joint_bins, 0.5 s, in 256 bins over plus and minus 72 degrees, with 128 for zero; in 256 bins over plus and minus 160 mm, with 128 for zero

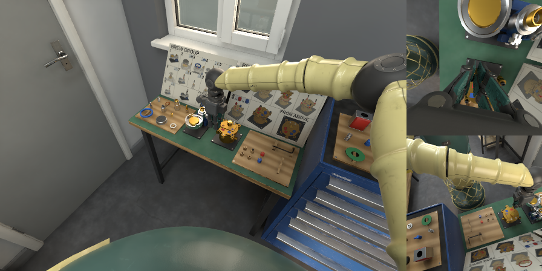R joints 102 -6 63 77 109 66 -6, 712 289 843, -1 -1 -100, 99 -14 -1, 8. Torso joints 625. Camera 121 36 1472, 59 31 -74, 46 -89 0

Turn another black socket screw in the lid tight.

124 131 134 133 120 132 56 52 128
